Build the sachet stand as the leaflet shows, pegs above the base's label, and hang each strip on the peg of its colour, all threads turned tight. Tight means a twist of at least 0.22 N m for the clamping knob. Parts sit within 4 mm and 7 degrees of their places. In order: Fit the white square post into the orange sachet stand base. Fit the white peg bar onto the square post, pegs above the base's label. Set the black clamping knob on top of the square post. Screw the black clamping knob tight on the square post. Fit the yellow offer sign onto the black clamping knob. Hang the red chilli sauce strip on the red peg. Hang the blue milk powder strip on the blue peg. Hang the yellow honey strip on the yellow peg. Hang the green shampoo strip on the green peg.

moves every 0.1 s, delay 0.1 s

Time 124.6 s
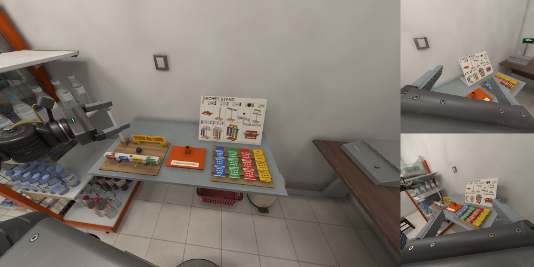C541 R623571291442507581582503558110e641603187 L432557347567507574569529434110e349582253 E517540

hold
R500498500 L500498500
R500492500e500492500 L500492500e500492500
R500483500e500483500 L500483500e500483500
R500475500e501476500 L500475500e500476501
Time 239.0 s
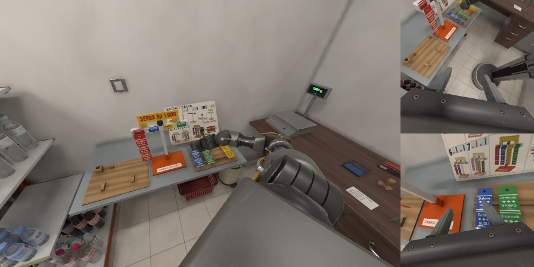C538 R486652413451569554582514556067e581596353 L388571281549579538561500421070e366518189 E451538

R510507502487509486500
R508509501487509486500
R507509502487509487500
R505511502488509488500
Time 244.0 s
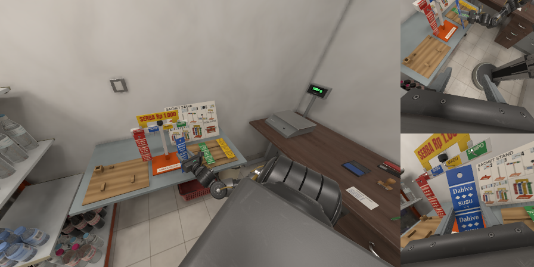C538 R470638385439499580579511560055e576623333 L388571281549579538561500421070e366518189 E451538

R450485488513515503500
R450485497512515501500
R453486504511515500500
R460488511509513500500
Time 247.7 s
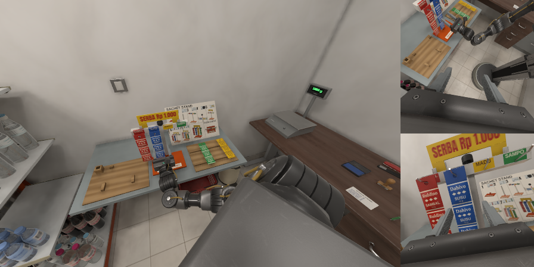C538 R443635392464479591593501537067e524639317 L388572281549578538561500421070e366518190 E451538

R544529521483490496500
R543528525482490495500
R544526528483490494500
R544522530483492494500
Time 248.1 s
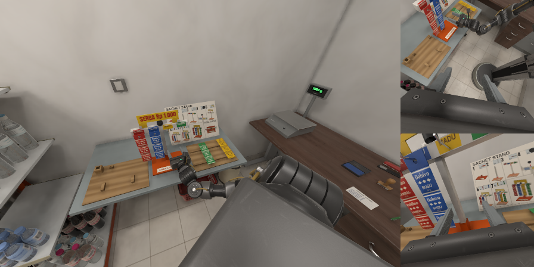C538 R460646400451503587587506548067e551636325 L388572281549578538561500421070e366518189 E451538

R546518533482494493500
R546512535482496492500
R546507535482499491500
R548503532482501490500
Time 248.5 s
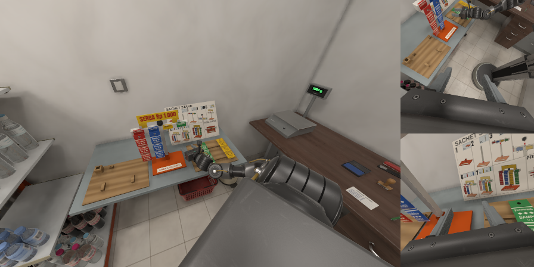C538 R479653414447528580584509553067e573620338 L388572281549578538561500421070e366518189 E451538

R550500528482503489500
R552498524482504488500
R553498520482504488500
R555499516483504489500
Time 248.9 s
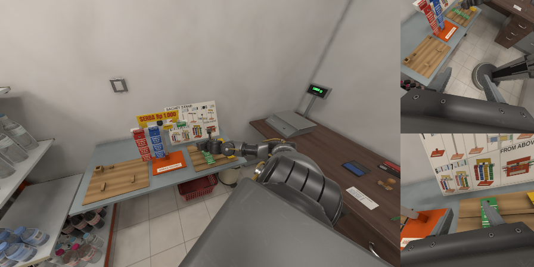C538 R499653425456554572588508547067e586600348 L388572281549578538561500421070e366518189 E451538

R556501513483504489500
R557503511482504489500
R557504509482504489500
R556506507482504489500
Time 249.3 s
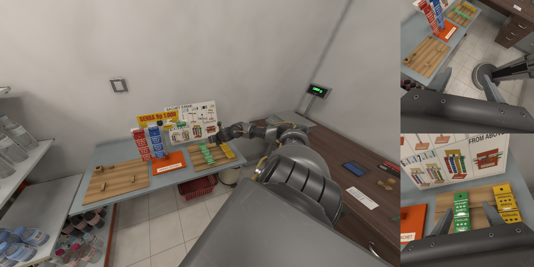C538 R522653431470575559591505540067e591583354 L388572281549578538561500421070e366518189 E451538

R554508507482504489500
R546510507484503491500
R537513506486503492500
R525514504489502494500
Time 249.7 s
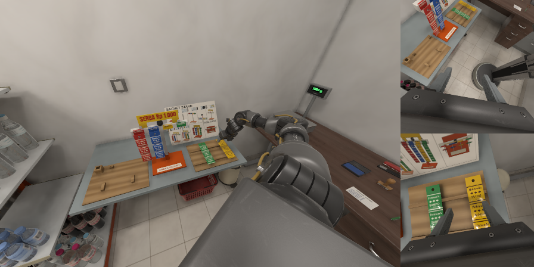C538 R542656434483589542594501535067e590577357 L388572281549578538561500421070e366518189 E451538

R513514503492501496500
R505510502495500498500
hold
R500501500
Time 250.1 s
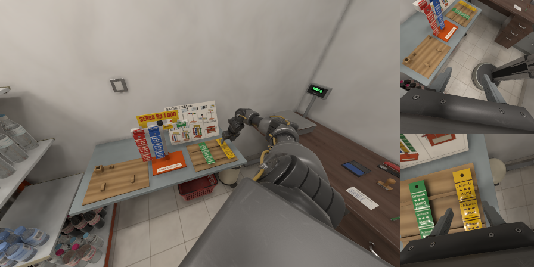C538 R548661435488594533594500533067e583581359 L388572281549579538561500421070e366518189 E451538

hold
hold
R498508503
R497517505500500499500
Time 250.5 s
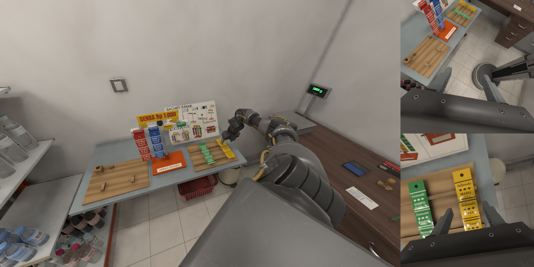C538 R548661435488594533594500533067e582581359 L388572281549578538561500421070e366518189 E451538

R496526508
R496529510
R497527509
R498521507500500500496
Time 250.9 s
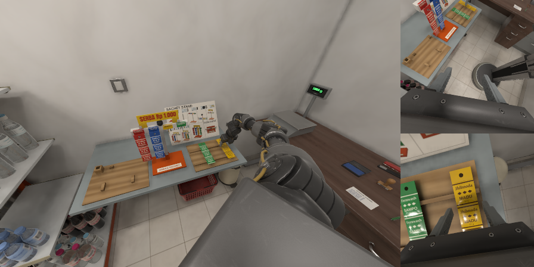C538 R546672438489594532594500533067e575587361 L388572281549579538561500421070e366518189 E451538

R499515505
R498511504
R499507502
hold
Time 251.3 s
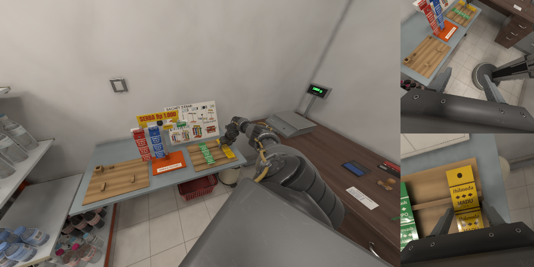C538 R545678440489594532594500534067e568591362 L388572281549578538561500421070e366518189 E451538

hold
R500499500500500500496
hold
R500500500500500500496
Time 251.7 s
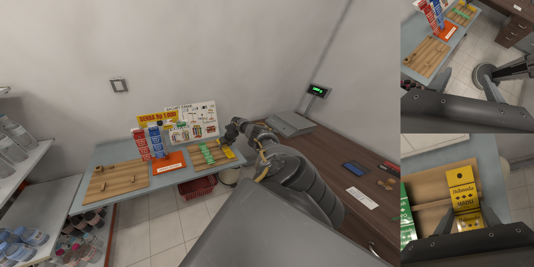C538 R545678441489594532594500533059e567591362 L388572281549578538561500421070e366518189 E451538

hold
R500500499500500500496
hold
R500500500
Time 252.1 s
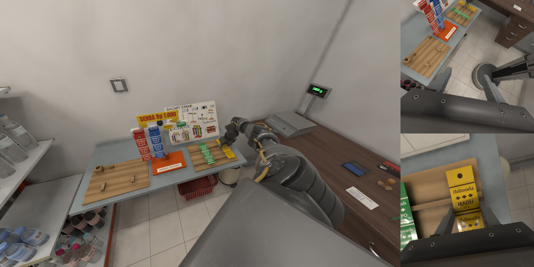C538 R545678440489594532594500534056e567591362 L388572281549578538561500421070e366518189 E451538

hold
hold
R500491500
R499482500502500500500
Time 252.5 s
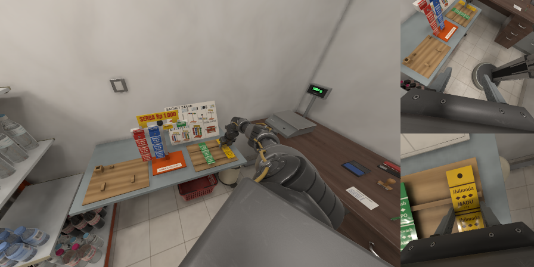C538 R545678440489594532594500533055e567591362 L388572281549578538561500421070e366518189 E451538

R494474500506500502500
R487472498511499505500
R478471496515499508500
R473473494517499509500
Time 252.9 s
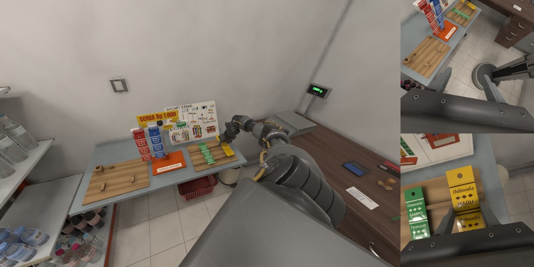C538 R542668440485590542594500534055e577588360 L388572281549578538561500421070e366518189 E451538

R469475492518498510500
R468477490518498510500
R468478488517498510500
R469479487517499510500
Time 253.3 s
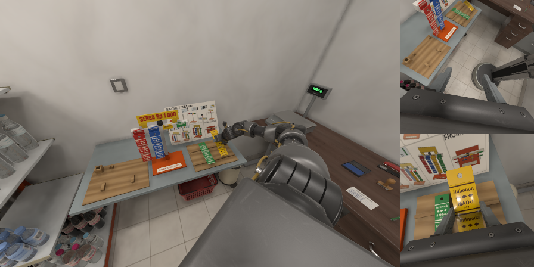C538 R530658437474574562593503536055e590583354 L388572281549578538561500421070e366518189 E451538

R470480486517499511500
R470480484518499511500e508514488
R471480481517499511500e506522486
R472481478517499511500e503529484
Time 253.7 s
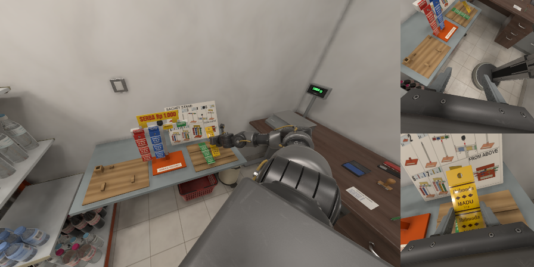C538 R517649430463553576592508539055e595584350 L388572281549578538561500421070e366518189 E451538

R473480476517499512500
R473481472517499512500
R474481468517500512500
R473482464517501512500
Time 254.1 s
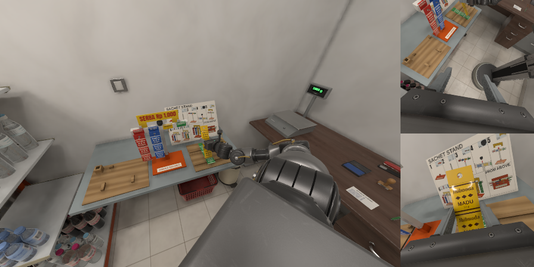C538 R506641420455529585589515542055e595596344 L388571281549578538561500421070e366518189 E451538

R470481460517502512500
R467482458517503511500
R463484460516504508500
R458486463515505505500
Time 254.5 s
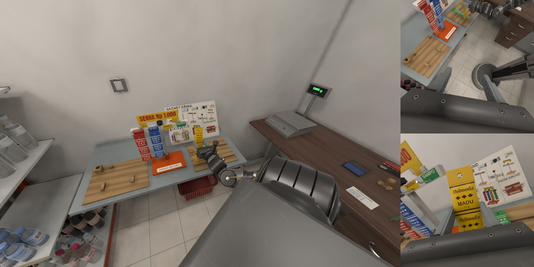C538 R495634404455503589588519543055e587617331 L388571281549579538561500421070e366518189 E451538

R452489468515506501500
R449491475514507498500
R447493483513507496500
R448495490512507495500
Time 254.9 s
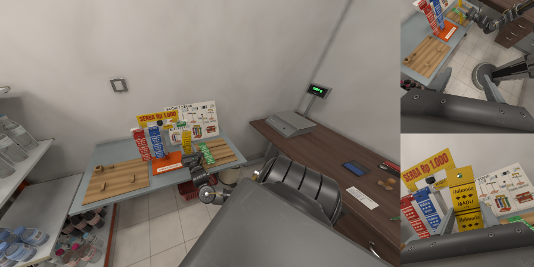C538 R476630392464485592592512538055e565636319 L388571281549579538561500421070e366518189 E451538

R455496499511505495500
R464497506509504495500
R477498510506502497500
R486499510504501499500
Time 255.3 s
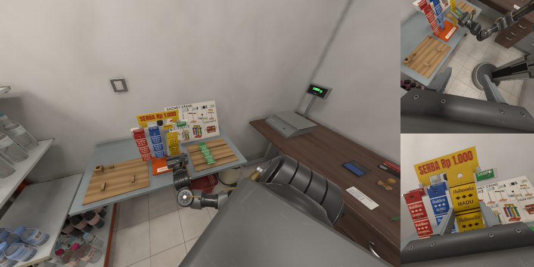C538 R460628392469473591595500532055e542642315 L388571281549578538561500421070e367518189 E451538

R495500507
R499499503501500500500
R500500500
hold
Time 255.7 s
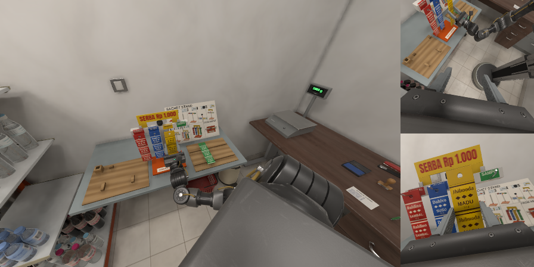C538 R457628394469471591595499532055e537641316 L388571281549578538561500421070e366518189 E451538

hold
R500501504
R499502507
R498502510501500501500
R497503510
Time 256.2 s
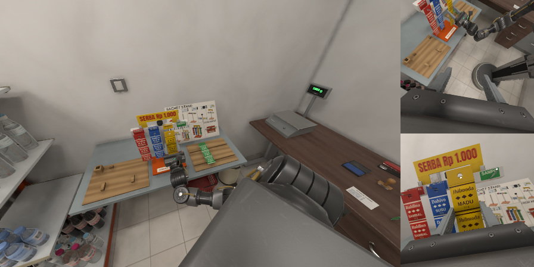C538 R457628396469471591595499532055e536641317 L388571281549578538561500421070e366518189 E451538

R496503511501500500500
R496503511501500500500
R496502512
R496502512501500501500
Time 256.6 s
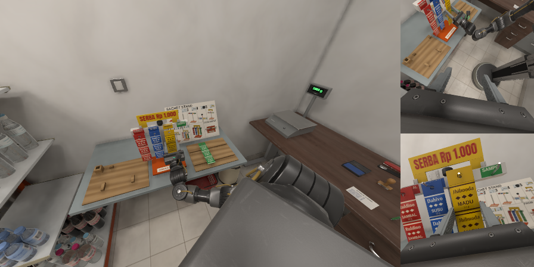C538 R455630400470469590595499532055e533640318 L388571281549578538561500421070e366518189 E451538

R496501512
R497501509501500500500
R498500506
hold
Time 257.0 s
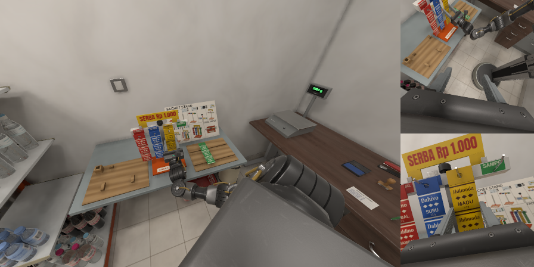C538 R454630405470468590595500532055e530639320 L388571281549578538561500421070e366518189 E451538

hold
hold
R501500500500500500512
hold
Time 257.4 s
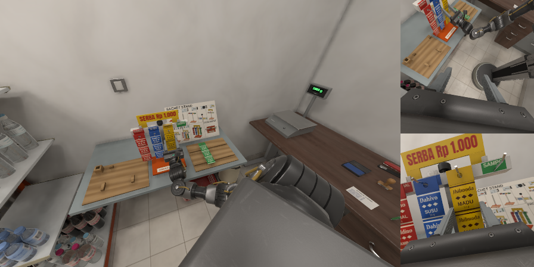C538 R453630405470467590595499532055e529639320 L388571281549578538561500421070e366518189 E451538

hold
hold
R501500495
R504500486
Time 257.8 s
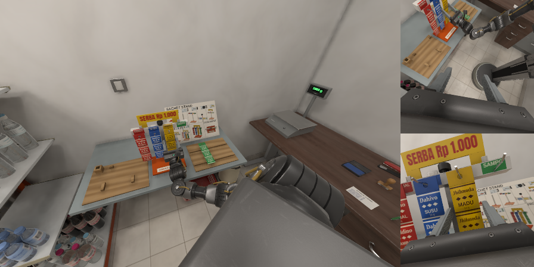C538 R454630405470467590595499532067e529639320 L388571281549578538561500421070e366518189 E451538

R511501480498499499500
R520502480493497498500
R531505490489494496500
R539507503486491495500e567486517
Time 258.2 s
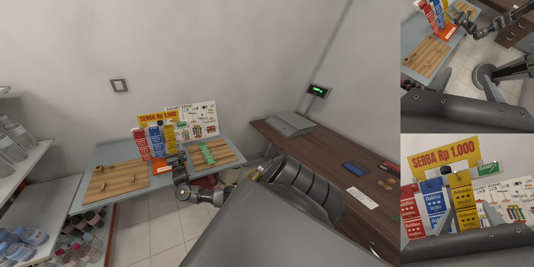C538 R459631398467474591594500534067e538640318 L388571281549578538561500421070e367518189 E451538

R542508515485489494500
R543510521484489493500
R542511523484489492500
R541511524484489492500
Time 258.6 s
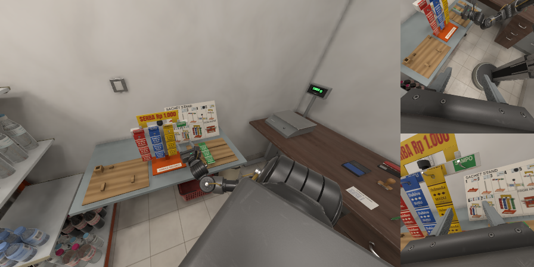C538 R476635404453497588588500548067e565632327 L388571281549578538561500421070e366518189 E451538

R539513524483490492500
R536515523482492491500
R532516520482495491500
R527516517481497491500
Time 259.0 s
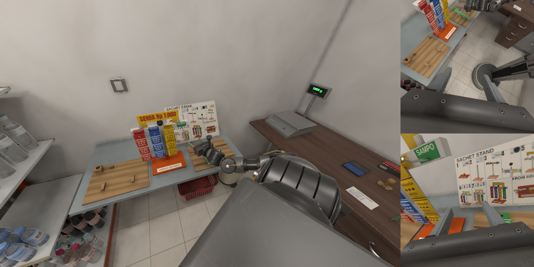C538 R491641413443522579581503558067e587609340 L388571281549578538561500421070e366518189 E451538

R522516513481499490500
R518514510481502490500
R516513508482504490500
R515512506482505489500
